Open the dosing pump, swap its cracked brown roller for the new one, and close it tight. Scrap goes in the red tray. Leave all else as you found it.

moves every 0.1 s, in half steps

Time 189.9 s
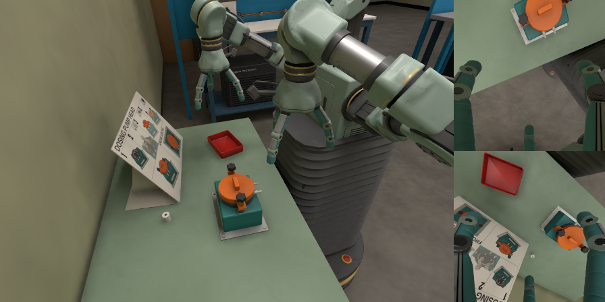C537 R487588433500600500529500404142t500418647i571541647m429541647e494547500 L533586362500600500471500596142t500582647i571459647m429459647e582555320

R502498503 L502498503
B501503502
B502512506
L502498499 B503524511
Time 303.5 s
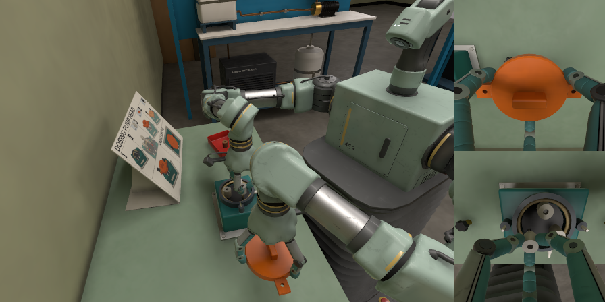C537 R504635376500600500533500594019t500484646i515509646m485509646e486596440 L516627318500600500566499425106t500561647i553470647m447470647e569583275

R502506499m514492493
R502508499i487492493
R502508499
R503510500
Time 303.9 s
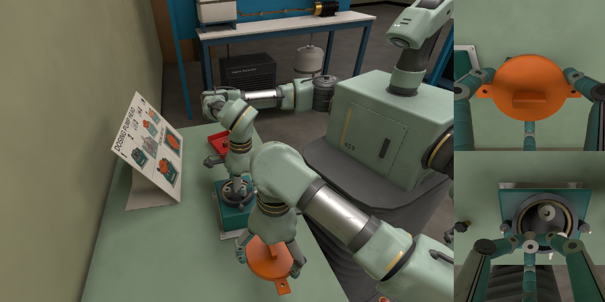C537 R504636375500600500533500594018t500484646i515509646m485509646e486597440 L516627318500600500566499425106t500561647i553470647m447470647e569583275

R503510500
R503510500
R501510502
R501510502
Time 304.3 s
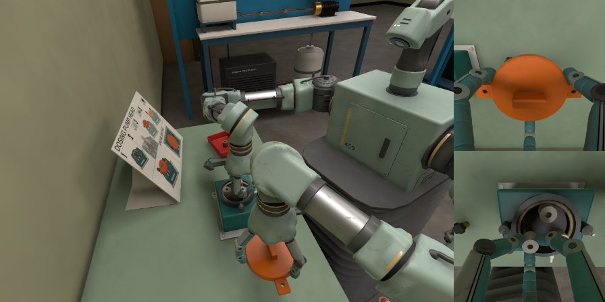C537 R504638375500600500533500595018t500484646i515509646m485509646e486599440 L516627318500600500566499425106t500561647i553470647m447470647e569583275

R503510500
R503510500
R503510500
R503510500
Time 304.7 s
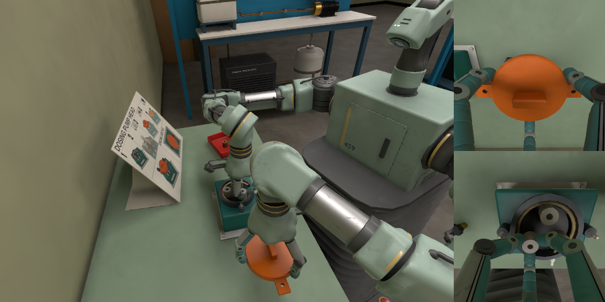C537 R504640375500600500533500595018t500484646i515509646m485509646e486600441 L516627318500600500566499424106t500561647i553470647m447470647e569583275

R503508500
hold
R503502500
hold
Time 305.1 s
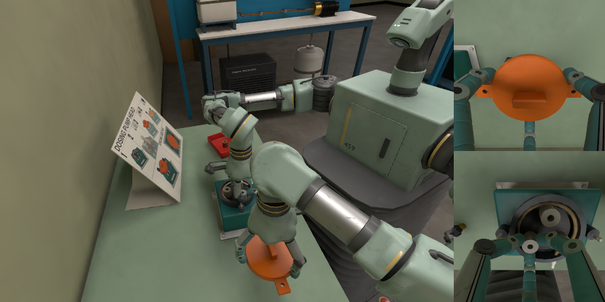C537 R504642375500600500533500595018t500484646i515509646m485509646e486601441 L516627318500600500566499424106t500561647i553470647m447470647e569583275

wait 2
Rt500507497i490494495m511495495
Rt500502499i496498499m504498499
Rt500499500i501500500m499500500
Rt500498500i502501500m498501500
Rt500497500i503502500m497502500
Rt500495500i503502500m496502500
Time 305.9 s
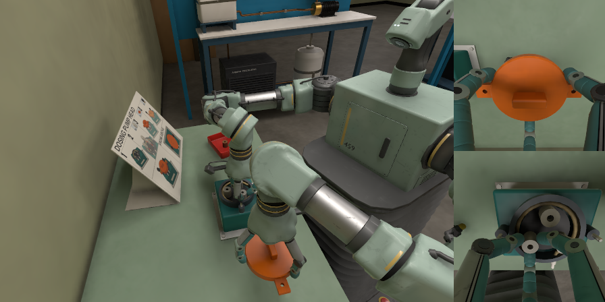C537 R504642375500600500533500594022t500483646i518511646m484510646e486601441 L516627318500600500566499424106t500561647i553470647m447470647e569583275

Rt500492501i504502500m493503501
Rt500490501m492504501 Li482506501
Rt500489502m491504501
Rt500489502m491504501
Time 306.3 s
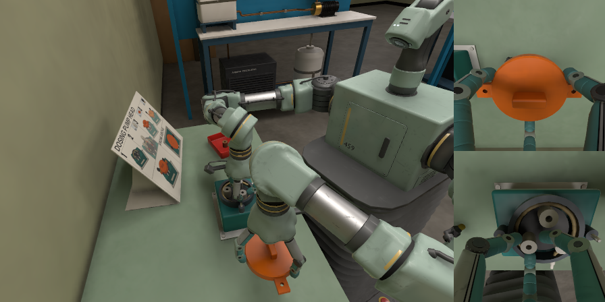C537 R503642376500600500533500594029t500479644i521512646m482511645e486601441 L516627318501600500566499424106t500562647i553470647m447470647e569583275

Rt500489503m490504502
R505496496
R504494495t500497502i496498499m499499501 Li482506500m516506500
R504478495t500503499i491495496m506495498
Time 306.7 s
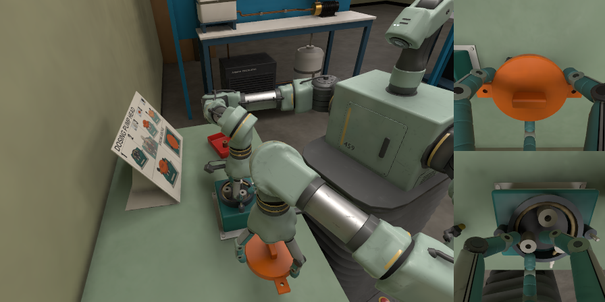C537 R503641376500600500533500594031t500477645i520512646m480513645e486601441 L516627318500600500566499424106t500562647i553470647m447471647e569583275

R504458499500496500500t500508498i486492494m512492496 L503498500
R501436522500476500500t500497502i504502502m498501502 L497498517
R496428550500454500500 L492498540
R492444585500432500500t500494502i509505503 L484498573
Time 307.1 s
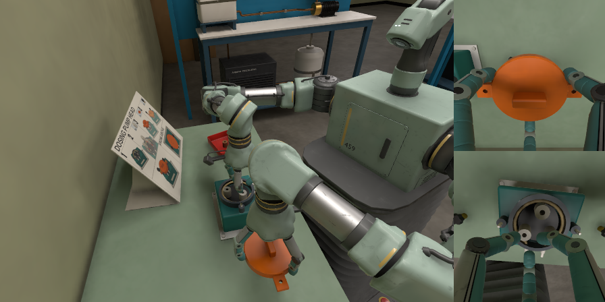C537 R503633379500600500519500598030t500476647i519511646m481511646e486594443 L515627321500600500566500425106t500562647i553470647m447471647e568583276

R488468610500420500500i504502501 L477498601
R486488621500412500500e525478630 L469500621e429514579
R487498623500408500500e533488631 L466500631m517505500
R487500615500406500500 L466502633501500502500
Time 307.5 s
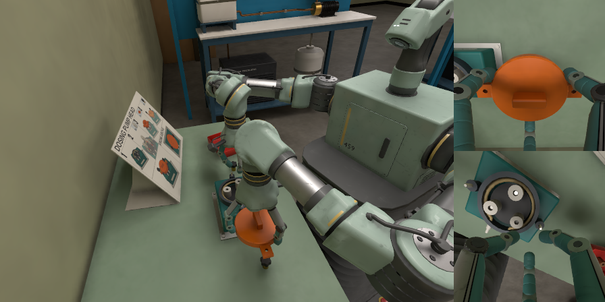C537 R501631398500600500472500596034t500475646i522512647m479512647e489589463 L510627340501600499566499424106t500562647i553470647m447471647e557584287

R488502610500404500500 L466502633
R490500606500404500500 L466502633
R492502605500404500500 L467500635
R491504610501404502500 L468500634
